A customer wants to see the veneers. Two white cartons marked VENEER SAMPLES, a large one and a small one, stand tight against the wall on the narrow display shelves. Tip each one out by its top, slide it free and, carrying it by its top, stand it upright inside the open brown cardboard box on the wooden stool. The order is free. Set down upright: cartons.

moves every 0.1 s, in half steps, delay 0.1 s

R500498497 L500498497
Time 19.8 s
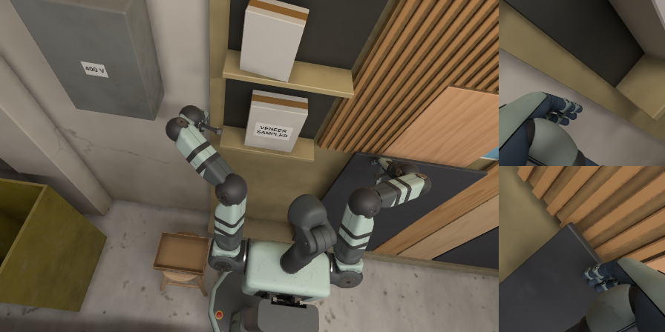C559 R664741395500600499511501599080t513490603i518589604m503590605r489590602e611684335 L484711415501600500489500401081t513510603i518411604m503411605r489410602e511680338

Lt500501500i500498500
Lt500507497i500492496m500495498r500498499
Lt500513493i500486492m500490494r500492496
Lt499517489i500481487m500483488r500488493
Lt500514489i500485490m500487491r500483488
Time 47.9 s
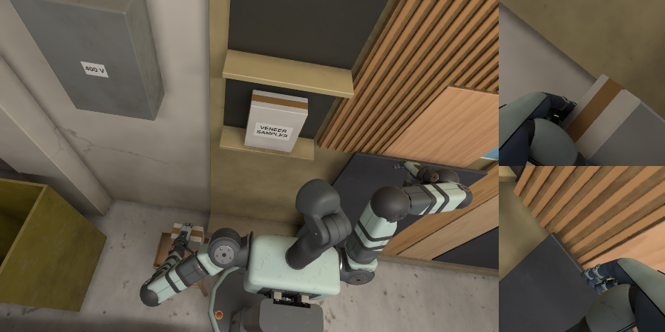C559 R668714374499600499507501600080t513490603i518589604m503590605r489590602e613658323 L468860360505597524489525404078t513509604i517416604m504421606r489420603e454766282

L503512498
L505532496500500503500e512526513
L504554495500498503500e519540523
L500568497e525550531
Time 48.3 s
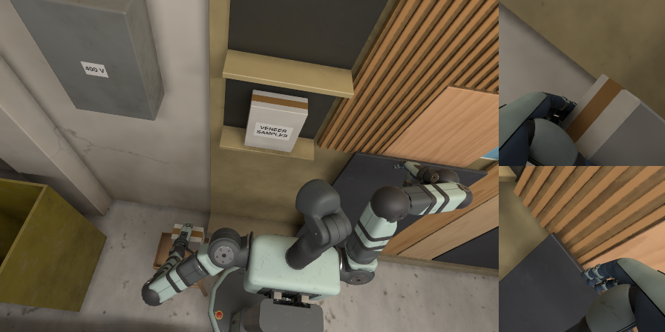C559 R668714374499600499507501600080t513490603i518589604m503590605r489590602e613658323 L469864360504597524488525404078t513509604i517416604m504421606r489420603e455768283

L500576497501500502500e531556537
L500574497e535554541
L500568497e535550541
L500560497
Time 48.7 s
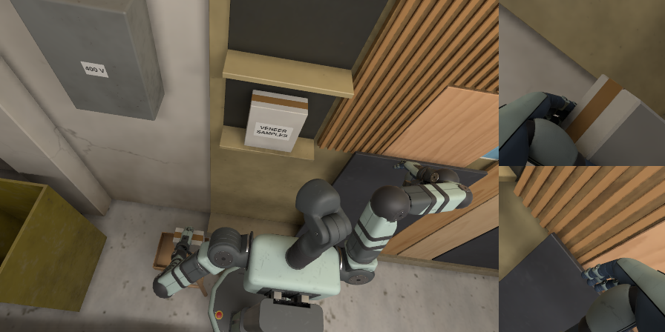C559 R668714374499600499507501600080t513490603i518589604m503590605r489590602e613658324 L469880360503597525489525404078t513509604i517416604m504421606r489420603e462779290

L500548497
L502538496
L502528496498498501500e522524531
L500520497e513516532
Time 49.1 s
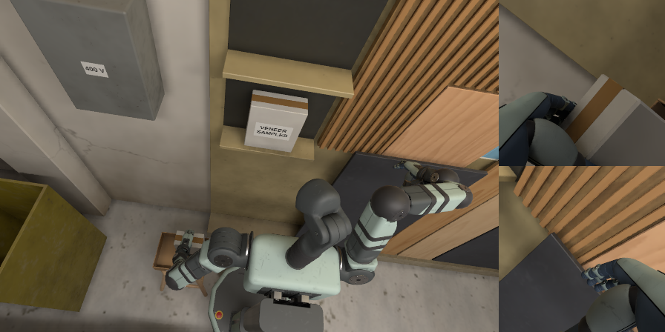C559 R668714374499600499507501600080t513490603i518589604m503590605r489590602e613658324 L469891360503597525488525404078t513509604i517416604m504421606r489420603e470788297

L499508498500500500500e507508520
Le507508510
hold
hold
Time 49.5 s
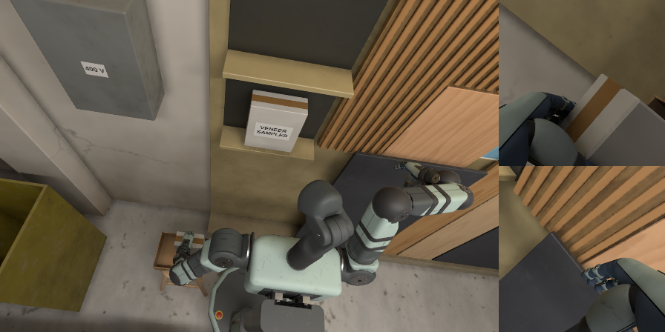C559 R669714374499600500507501600080t513490603i518589604m503590605r489590602e613658324 L469893360503597526489526404078t513509604i517416604m504421606r489420602e471789301

L499498498500500500500
hold
hold
L500498500t500470503i500516503m500512500r500508501
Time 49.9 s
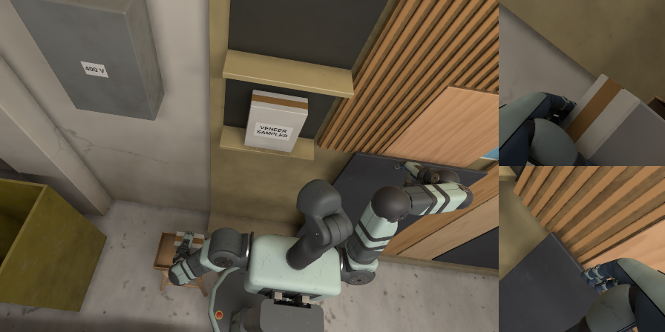C559 R668714374499600499507501600080t513490603i518589604m503590605r489590602e613658324 L469893360503597526489526404078t513509604i517416604m504421606r489420602e471789301

hold
L500496497
hold
hold
hold
